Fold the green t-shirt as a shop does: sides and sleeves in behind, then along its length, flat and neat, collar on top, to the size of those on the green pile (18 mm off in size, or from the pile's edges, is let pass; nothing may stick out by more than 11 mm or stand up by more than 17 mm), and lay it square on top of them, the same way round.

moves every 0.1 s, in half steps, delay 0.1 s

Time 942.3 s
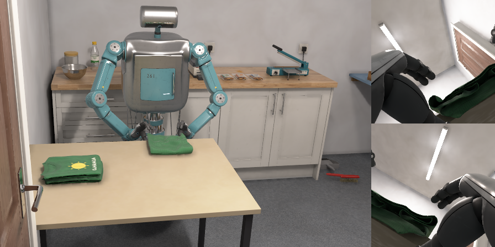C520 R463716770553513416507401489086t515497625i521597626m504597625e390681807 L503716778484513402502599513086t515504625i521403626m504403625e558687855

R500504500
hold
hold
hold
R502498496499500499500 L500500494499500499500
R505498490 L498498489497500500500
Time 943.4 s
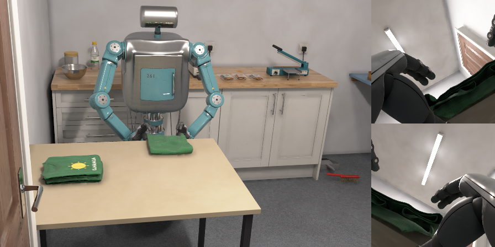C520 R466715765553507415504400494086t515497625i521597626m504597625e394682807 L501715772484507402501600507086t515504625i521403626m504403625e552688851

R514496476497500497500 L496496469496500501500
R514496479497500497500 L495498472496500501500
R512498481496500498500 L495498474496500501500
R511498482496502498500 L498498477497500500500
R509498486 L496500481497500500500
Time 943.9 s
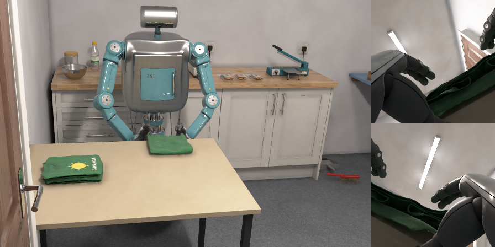C520 R470714760553503415502400498086t515497625i521597626m504597625e400683806 L500714765483503401500600503086t515504625i521403626m504403625e547688846

R505500493499500499500 L499500490
L499500496
R500500500
hold
hold
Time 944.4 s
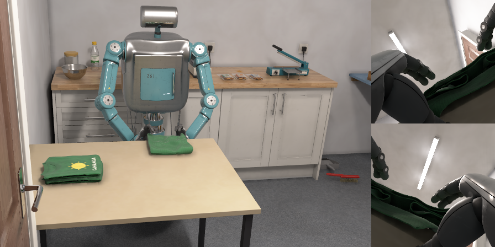C520 R470714759553502415501400499086t515497625i521597626m504597625e401683806 L500715763483502401500600502086t515504625i521403626m504403625e545688845

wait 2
R499494501 L500494503
R500490503 L500488506
R498488504 L498486507
R500488506 L497488508
R498488507 L498490510
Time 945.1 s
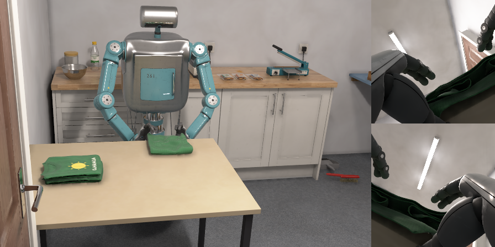C520 R470712759553502415501400498086t515497625i521597626m504597625e399682805 L500712764484502401500600502086t515504625i521403626m504403625e548688846

R500488508 L498492513
R498488507 L498490510
R498486507 L498488510
R500486506 L498486507
R498486504 L500486506
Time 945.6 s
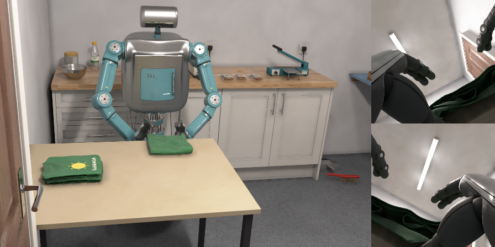C520 R470709761553502415501400498086t515497625i521597626m504597625e396680804 L499710767484502401500600502086t515504625i521403626m504403625e552687848

R500486503 L500486503
R500486503 L499486501
R499486501 L499486501
R500486500 L500484500
R500486500 L501484501
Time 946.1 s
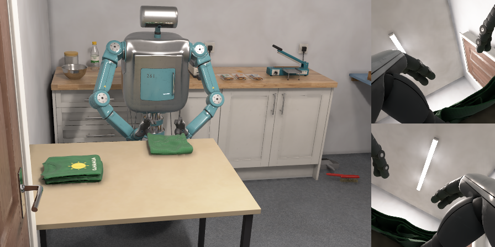C520 R469705762553502415501400498086t515497625i521597626m504597625e393679803 L499706768483502401500600502086t515504625i521403626m504403625e554686848

R500486500 L500484500
R500486500 L500486500
R500486500 L501486499
R501486499e496490490 L501484499
R500486497e499490490 L500486497
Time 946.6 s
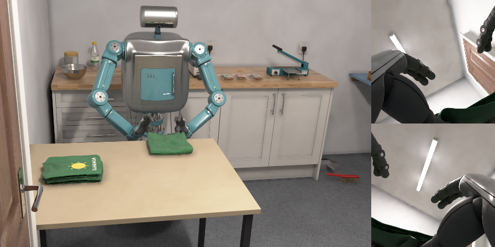C520 R470702762553502415501400498086t515496625i521597626m504597625e391677801 L499702768484502401500600502086t515504625i521403626m504403625e557685848

L499492499
L500496500
hold
L500500500
hold
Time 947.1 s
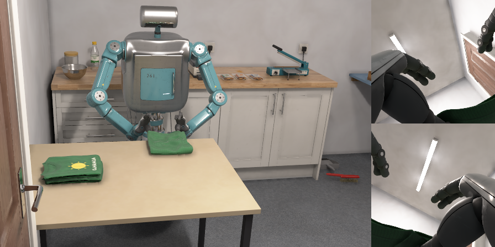C520 R470700762553502415501400499086t515496625i521597626m504597625e391676800 L499700767483502401500600502086t515504625i521403626m504403625e558685848

L499500499
R501500499 L499500496
R502498496 L502498493
R502498493 L502498490
R502498493 L500498489
R503498492 L500500489
R503498492 L500498489
